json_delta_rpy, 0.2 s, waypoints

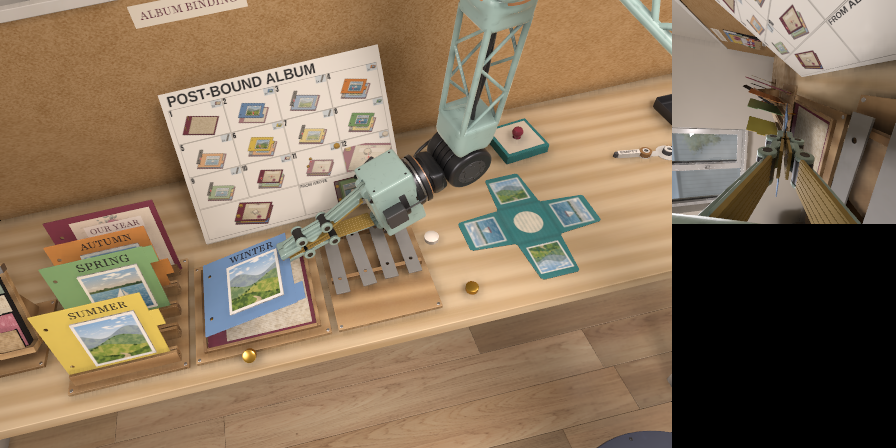R 678 -522 75, 95 18 -24, -24 0 -97, 1. Base. Camera 634 46 778, -5 -65 -76, -98 19 -11

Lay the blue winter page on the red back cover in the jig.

{"arm": {"position": {"x": 0.0, "y": 0.0, "z": -11.0}}, "base": {"forward": 0.1, "left": 0.0, "turn_left": 0.0}}
